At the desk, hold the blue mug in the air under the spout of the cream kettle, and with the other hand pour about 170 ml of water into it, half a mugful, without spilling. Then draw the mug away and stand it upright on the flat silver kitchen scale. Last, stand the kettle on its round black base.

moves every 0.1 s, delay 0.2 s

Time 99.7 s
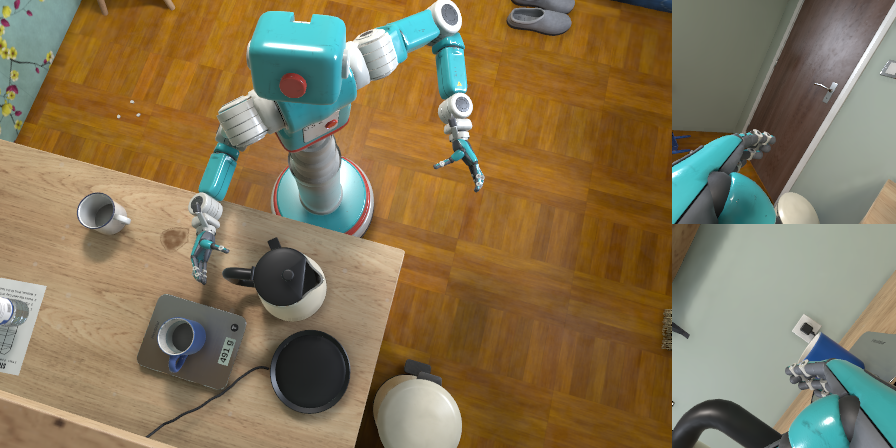C576 R430763295570460441436502423063t510493581i513572581m503571582r492573579l481571566e432778379 L561763344450517415414500550063t510520575i513418575m502419576r491418573l481421559e552749433

R499500501
hold
hold
hold
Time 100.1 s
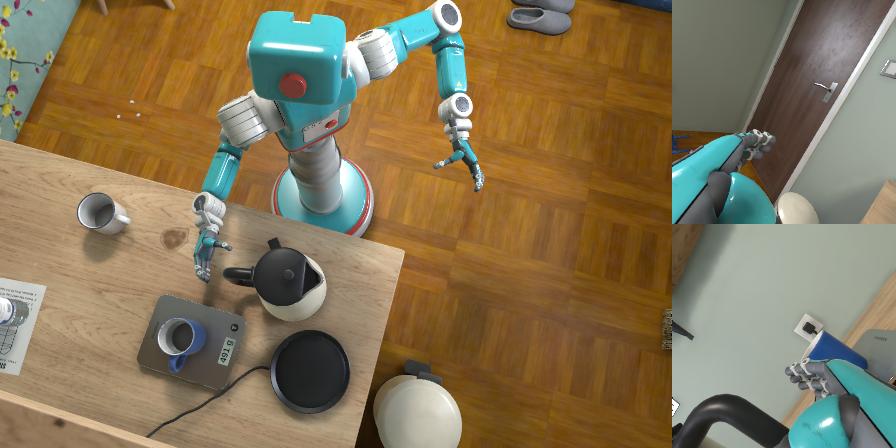C576 R431763296570458442436502423063t509490580i513572581m503573582r492573579l481571566e434778380 L561763343450517415414500550063t510520575i513418575m502419576r491418573l481421559e552749433

Rt500500501i500499501m500499500r500499500
Rt500501501i500498501m500498500r500498501l500499501
Rt500502501m500498501r500497501l500498502
Rm500498501
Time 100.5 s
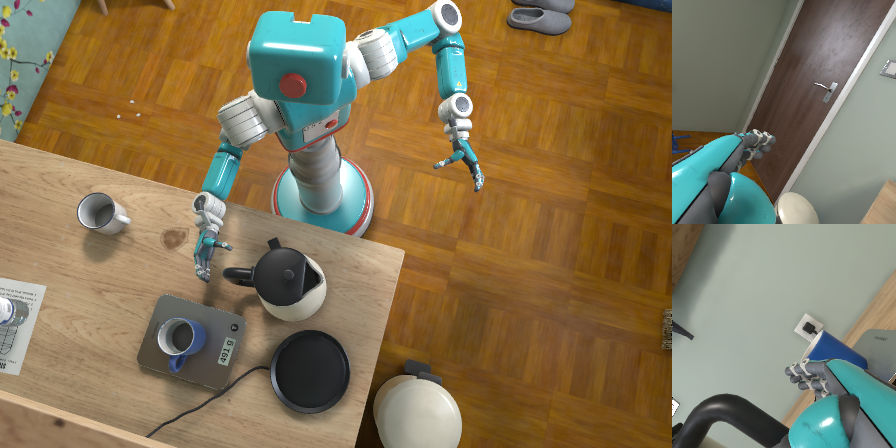C576 R431763296570459442436502423063t509490580i513572581m503572582r492573579l481571566e434778380 L561763344450517415414500550063t510520575i513418575m502419576r491418573l481421559e552749433

hold
hold
hold
R501500498t500502501i500499501m500499500r499499500l500499501
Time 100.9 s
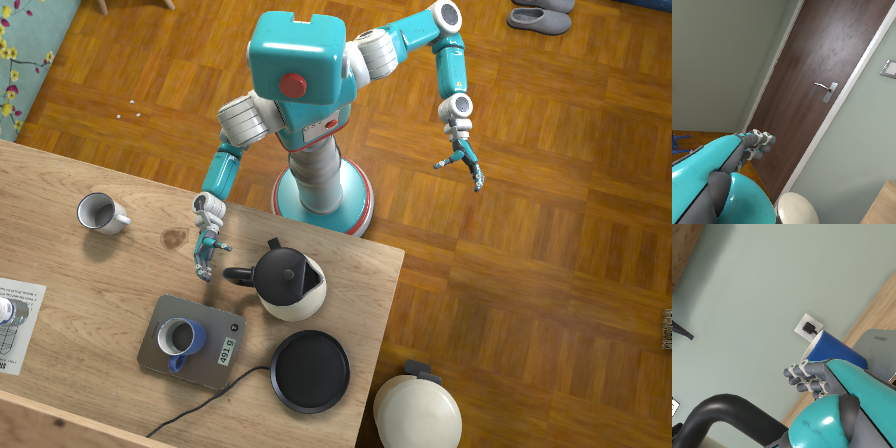C576 R431763296570459442436502423063t510492581i513570582m503570583r492570580l481569567e434778380 L561763343450517415414500550063t510520575i513418575m502419576r491418573l481421559e552749433

R504501496t500505501i500495501m500495500r499495500l500496502
R509502492t500511503i500492502m500498501
R512502489501499499500t500505500i500495500m500496500r500495500
R513502487t500508501i500496501l500498501
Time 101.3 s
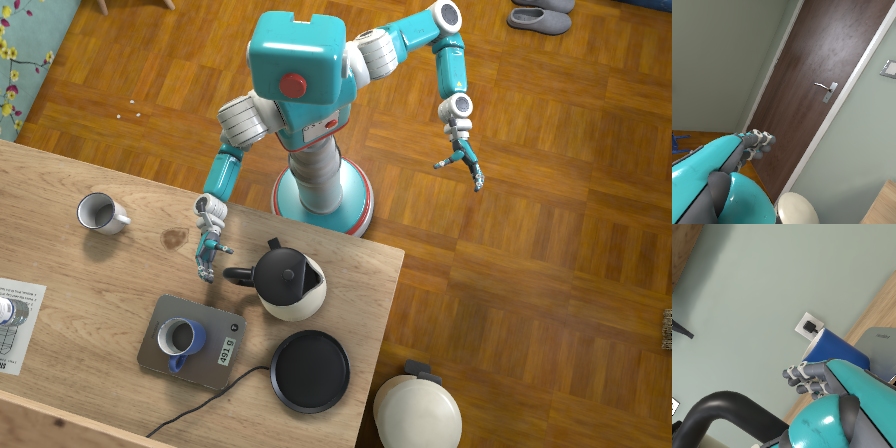C576 R432763295570459442436502423062t510495582i513566583m503567583r491567580l481567569e435779379 L561763344450517415414500550063t510520575i513418575m502419576r491418573l481421559e552749433

R512502488t501519500i500491501m500494500r500497500
R512501489t500499499i501500500m500497500
R511501490t500494498m500499500
R509501492t500503500i500497500m500496500
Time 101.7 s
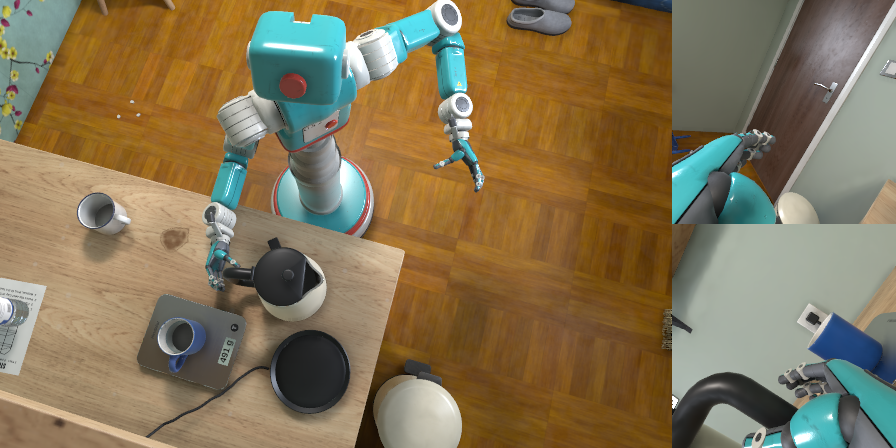C576 R438764290570458442437503422046t510506584i513560584m503564583r492564580l481564570e436780375 L561763343450517415414500550063t510520575i513418575m502419576r491418573l481421559e552749433

R508501493t500495499i500503499m499500500l500499500
R505500495t500496499i500502499
R503500498m500502500l500499501
R502500499
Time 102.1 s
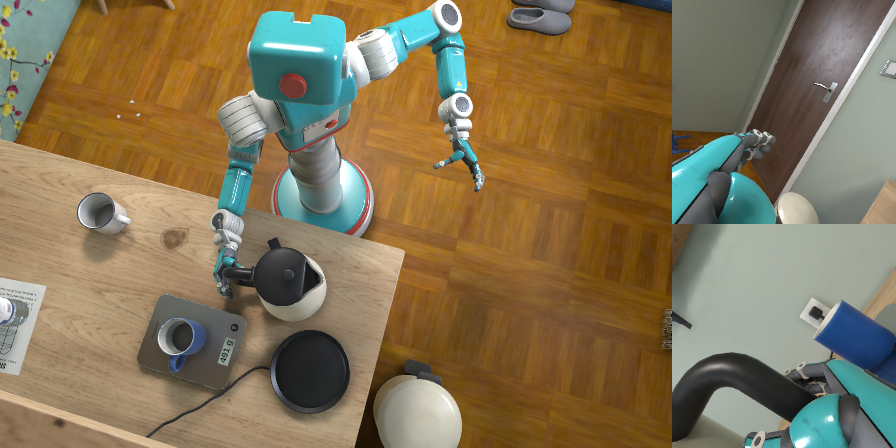C576 R442765286570459442437503422043t510506583i514559584m503560583r491562580l481563570e438782372 L561763343450517415414500550063t510520575i513418575m502419576r491418573l481421559e552749433

Rl500501500
Rl501500500
Rt500507500i500493500m500494500r500493500
Rt500513500i500486500m500488500r500487500
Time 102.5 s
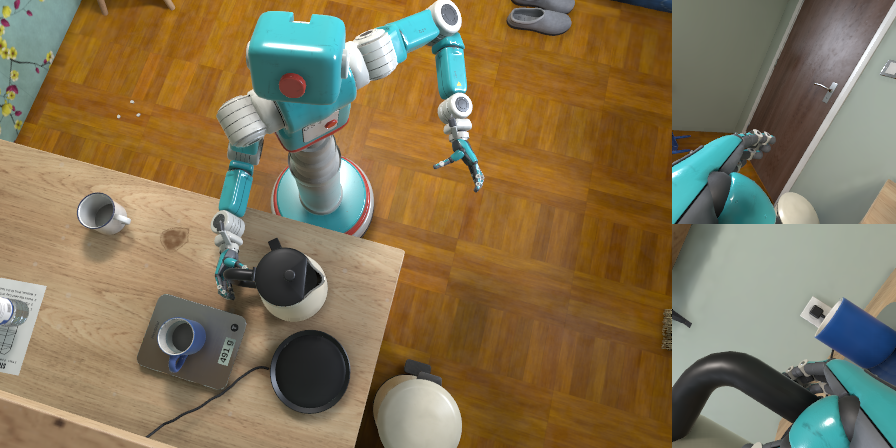C576 R443765285570459442437503422053t510500582i514562582m503562583r491562580l481563571e439782371 L560763343450517415414500550063t510520575i513418575m502419576r491418573l481421559e552749433

Rt500513500i500487500m500488500r500487500
Rt500504500i500498500m500499500r500495500
Rt501516497i500492499m500496499r500496500l500499500
Rt503529489i499485496m500492497l500498501
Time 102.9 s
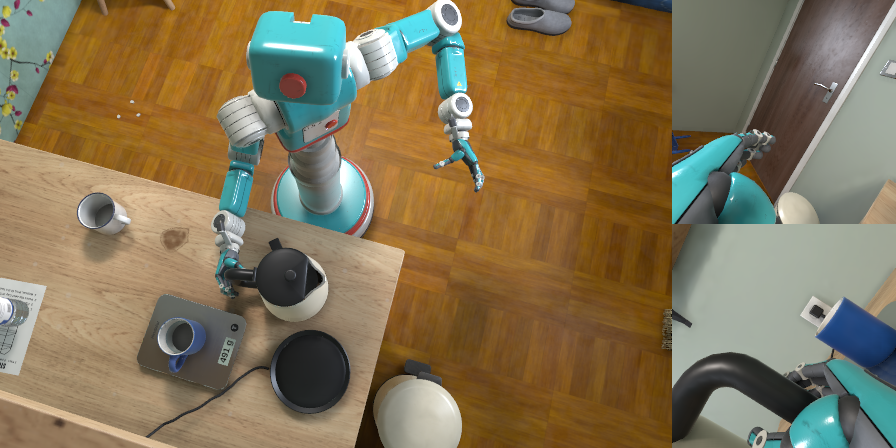C576 R443765285570459442437503422031t510510582i514551583m503552583r491551580l482563570e439782371 L561763343450517415414500550063t510520575i513418575m502419576r491418573l481421559e552749433

Rt505536481i499478493m500487496l500499500
Rt504524486m500489497r500497500l500494502
Rt499482505i501510503m500503502r500500501l501485501
Rt500478506i500512504l501485500
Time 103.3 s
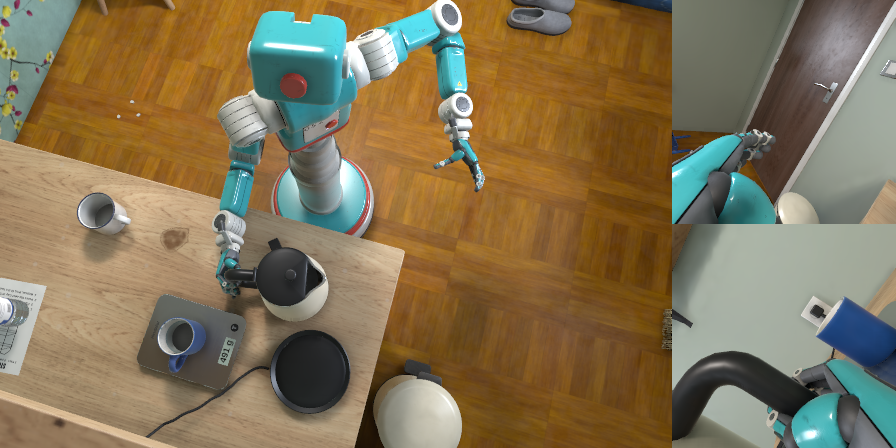C576 R444765285570459442437502422000t510530577i513535579m503542580r492547580l482562571e439782371 L561763344450517415414499550063t510520575i513418575m502419576r491418573l481421559e552749433

Rt500478505i501511504r500501500l500489498
Rt500491501i501504501l499496498
Rt500509500i501495500m500496501r500494500l499495500
Rt500511499i500493499m500496500r500495500
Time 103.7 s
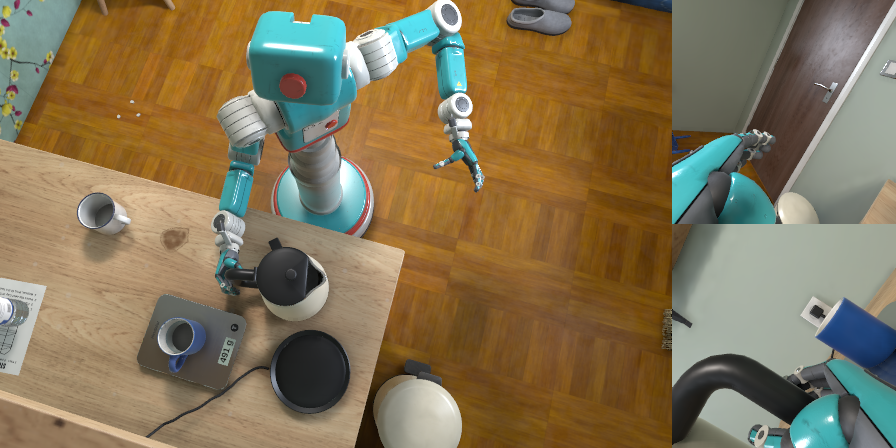C576 R443765285570459442437503422027t510509583i513547583m503547582r492547580l483546571e439782371 L561763343450517415414500550063t510520575i513418575m502419576r491418573l481421559e551749433

Rt500509499i500494500m500495500r500495500l500498501
Rt500508499i500495500m500494500r500494500l500503501
Rt500505500i500496500r500494500
Rt500504500i500494500m500495500r500494500
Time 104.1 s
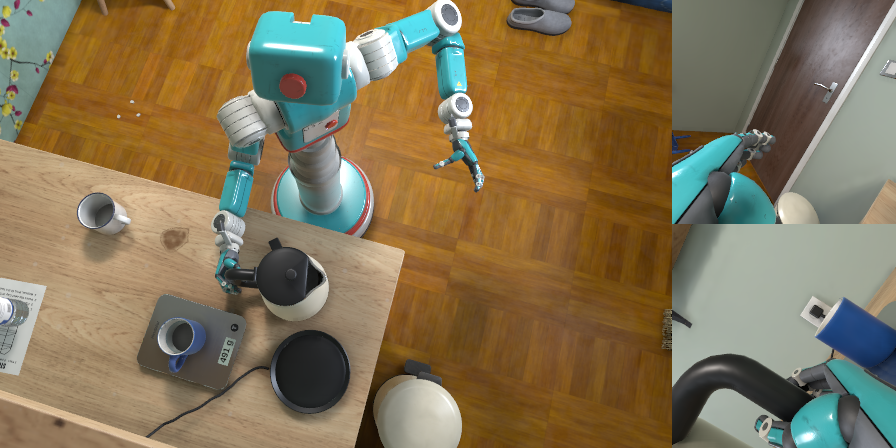C576 R443765285570459442437503422013t510519582i514541583m503543583r492542580l482542572e439782371 L561763343450517415414500550063t510520575i513418575m502419576r491418573l481421559e552749433

Rt500499500i500495500m500494500r500494500
Ri500497500m500494500
Rt501510497i499493497m500498499r500495499l500499500
Rt503526489i498485493m500497497l500498500
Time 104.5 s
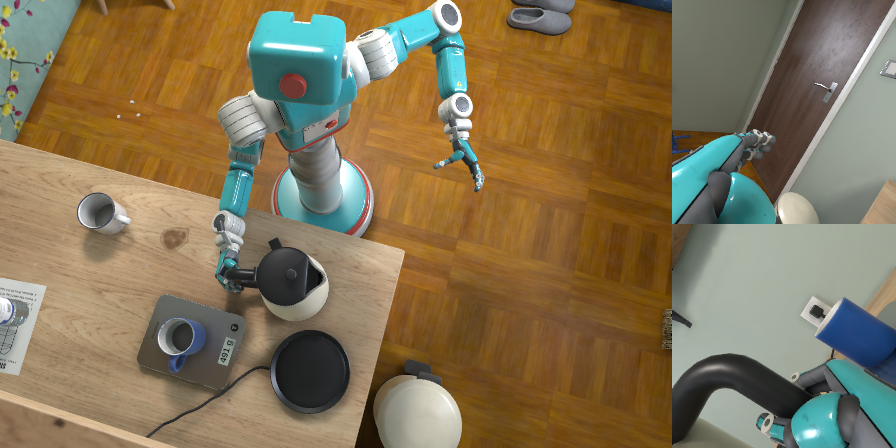C576 R443765285570459442437503422006t510521583i514538584m503536583r491535581l482546572e439782371 L561763343450517415414500550063t510520575i513418575m502419576r491418573l481421559e552749433

Rt505535478i498480489m501494495l500497499
Rt506534476i498480488m501493495l501496499
Rt506530479l501496499
Rt505528480
